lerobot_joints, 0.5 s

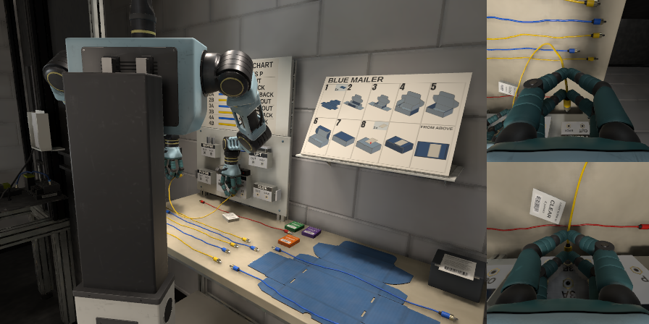R joints 44 13 -50 52 40 -80 -29, 546 -156 103, 0 1 -100, 56 83 1, 0, tips 19 -6 131, 19 5 131, -19 6 131, -19 -6 131. L joints 36 9 -39 75 28 -99 -89, 508 100 176, 0 1 -100, 55 83 1, 0, tips 19 5 131, 19 -5 132, -19 -9 130, -19 6 129. Torso joints 933. Base. Camera -741 -359 520, 97 11 -21, 12 -99 2
{"right_j1.pos": 43.9, "right_j2.pos": 13.1, "right_j3.pos": -49.7, "right_j4.pos": 52.5, "right_j5.pos": 40.4, "right_j6.pos": -79.7, "right_j7.pos": -28.6, "right_grip.pos": 0, "right_thumb_x.pos": 18.5, "right_thumb_y.pos": -6.3, "right_thumb_z.pos": 131.0, "right_index_x.pos": 18.6, "right_index_y.pos": 5.4, "right_index_z.pos": 130.9, "right_middle_x.pos": -18.6, "right_middle_y.pos": 6.0, "right_middle_z.pos": 130.8, "right_ring_x.pos": -18.6, "right_ring_y.pos": -6.1, "right_ring_z.pos": 131.0, "left_j1.pos": 36.1, "left_j2.pos": 8.9, "left_j3.pos": -39.3, "left_j4.pos": 75.2, "left_j5.pos": 27.9, "left_j6.pos": -99.4, "left_j7.pos": -88.6, "left_grip.pos": 0, "left_thumb_x.pos": 18.5, "left_thumb_y.pos": 4.7, "left_thumb_z.pos": 131.3, "left_index_x.pos": 18.6, "left_index_y.pos": -5.2, "left_index_z.pos": 132.3, "left_middle_x.pos": -18.6, "left_middle_y.pos": -9.2, "left_middle_z.pos": 130.1, "left_ring_x.pos": -18.6, "left_ring_y.pos": 6.0, "left_ring_z.pos": 128.9, "t1.pos": 933.0, "forward.pos": 0.0, "left.pos": 0.0, "turn_left.pos": 0.0}

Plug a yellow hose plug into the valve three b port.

{"right_j1.pos": 40.8, "right_j2.pos": 14.3, "right_j3.pos": -50.4, "right_j4.pos": 57.8, "right_j5.pos": 39.4, "right_j6.pos": -80.4, "right_j7.pos": -25.9, "right_grip.pos": 12, "right_thumb_x.pos": 18.5, "right_thumb_y.pos": -14.6, "right_thumb_z.pos": 131.0, "right_index_x.pos": 18.6, "right_index_y.pos": 14.9, "right_index_z.pos": 130.9, "right_middle_x.pos": -18.6, "right_middle_y.pos": 14.4, "right_middle_z.pos": 130.8, "right_ring_x.pos": -18.6, "right_ring_y.pos": -15.1, "right_ring_z.pos": 131.0, "left_j1.pos": 36.0, "left_j2.pos": 8.9, "left_j3.pos": -39.2, "left_j4.pos": 75.3, "left_j5.pos": 27.9, "left_j6.pos": -99.4, "left_j7.pos": -88.6, "left_grip.pos": 0, "left_thumb_x.pos": 18.5, "left_thumb_y.pos": -12.4, "left_thumb_z.pos": 122.0, "left_index_x.pos": 18.6, "left_index_y.pos": 21.2, "left_index_z.pos": 115.8, "left_middle_x.pos": -18.6, "left_middle_y.pos": 10.8, "left_middle_z.pos": 119.2, "left_ring_x.pos": -18.6, "left_ring_y.pos": -12.5, "left_ring_z.pos": 119.0, "t1.pos": 932.9, "forward.pos": 0.1, "left.pos": 0.0, "turn_left.pos": 0.0}
